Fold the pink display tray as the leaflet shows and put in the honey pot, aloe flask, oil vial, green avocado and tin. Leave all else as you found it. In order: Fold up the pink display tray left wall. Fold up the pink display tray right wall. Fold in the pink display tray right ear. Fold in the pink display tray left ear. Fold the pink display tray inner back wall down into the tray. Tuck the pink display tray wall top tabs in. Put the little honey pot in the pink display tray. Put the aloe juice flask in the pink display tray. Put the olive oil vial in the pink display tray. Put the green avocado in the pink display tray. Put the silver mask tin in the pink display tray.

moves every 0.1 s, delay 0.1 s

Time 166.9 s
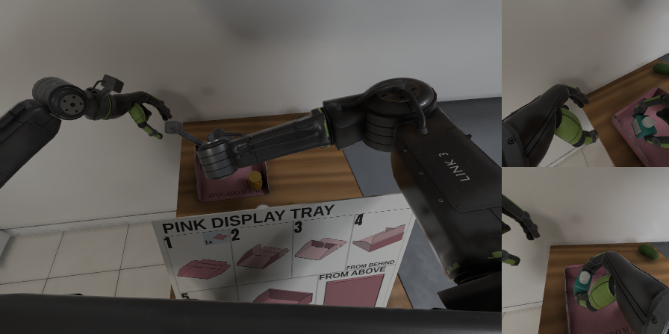C556 R475626344455587517536500593035t515522624i524571625m506571625r490543556l478542551e561562312 L445610359545589497494500400056t515489624i524418625m506417625r490459566l479461560e385578270 E502556

R501514499e500520496
R502511499t502516497i499492499m500492498e501518496
R502506499t501505499i500497499m500497499
Rt500499500i500501500m500501500
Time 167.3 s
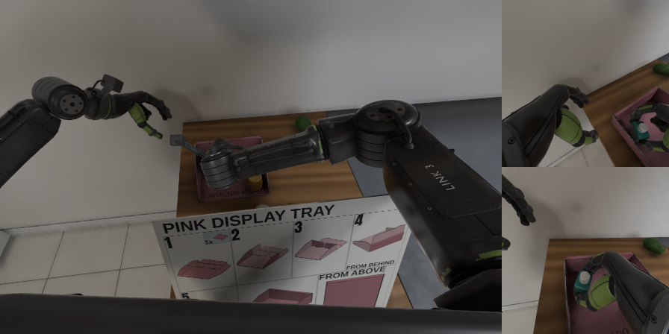C556 R475632344455587518537500593035t515522624i524571625m506571625r490543556l478542551e561568311 L445610359545589497494500400056t515489624i524418625m506417625r490459566l479461560e385578270 E502556

Rt500497500i500503500m500503500
Rt500496500i500505500m500505500
Rt500493500i500508500m500508500r500498504l500498504
Rt500495500i500506500m500506500l500499503
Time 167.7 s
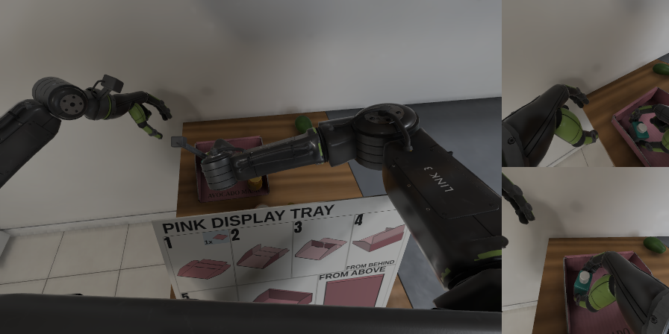C556 R475633344455587518537500593044t515517624i524576625m506576625r490543556l478542551e561569311 L445610359545589497494500400056t515489624i524418625m506417625r490459566l479461560e385578270 E502556

Ri500503500m500503500r500498507l501498506
Rr500499504l500500503
Rr500500504l500500503
Rr500500502l500500502
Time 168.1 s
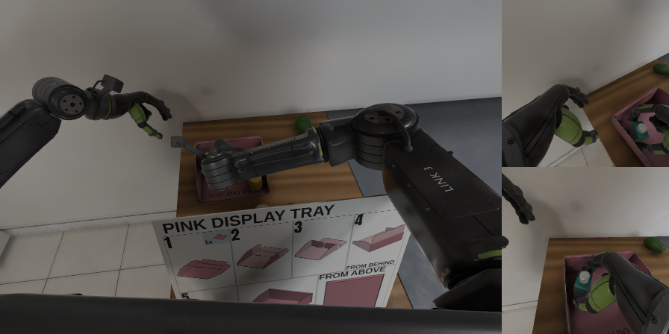C556 R475633344455587518537500593052t515513624i524580625m507580625r490541563l478540557e561569311 L445610359545589497494500400056t515489624i524418625m506417625r490459566l479461560e385578270 E502556

Rr500500502
Rr500500502
Rl501500501
hold
Rl500499501
Rr500499500l500499501
R502498499
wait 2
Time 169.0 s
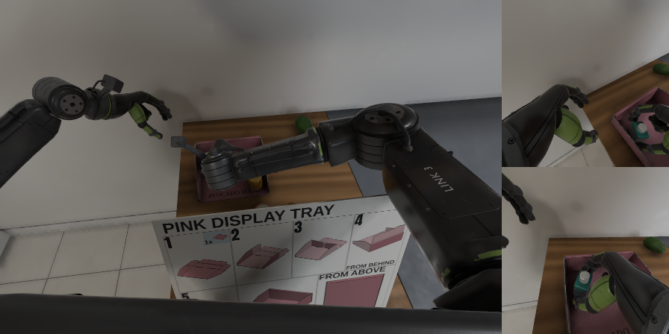C556 R475633344455587518537500593052t515513624i524580625m507580625r490540566l479539560e562569311 L445610359545589497494500400056t515489624i524418625m506417625r490459566l479461560e385578270 E502556

hold
R506488497
R511475495
R512463497e512478504
